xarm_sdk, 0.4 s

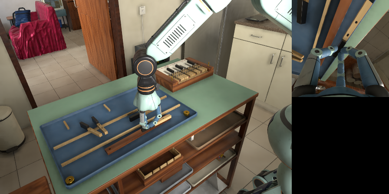R 342 455 902, 1 0 -100, -100 0 -1, 7, tips 0 -16 147, 6 6 145, -7 6 145. Base. Camera -158 784 1415, 70 -46 -55, -57 -82 -5
arm.set_servo_cartesian([342.1, 455.2, 901.6, -179.6, 0.1, -90.0])
arm.set_gripper_position(44)
arm.move_thumb(0.0, -16.4, 147.0)
arm.move_index(6.4, 6.2, 145.1)
arm.move_middle(-7.4, 6.4, 144.7)
base.move(0.0, 0.0, 0.0)

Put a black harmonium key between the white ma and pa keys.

arm.set_servo_cartesian([398.4, 373.5, 941.4, -179.2, -0.3, -103.1])
arm.set_gripper_position(0)
arm.move_thumb(0.0, -4.9, 142.0)
arm.move_index(4.4, -2.9, 142.2)
arm.move_middle(-6.4, -0.8, 141.8)
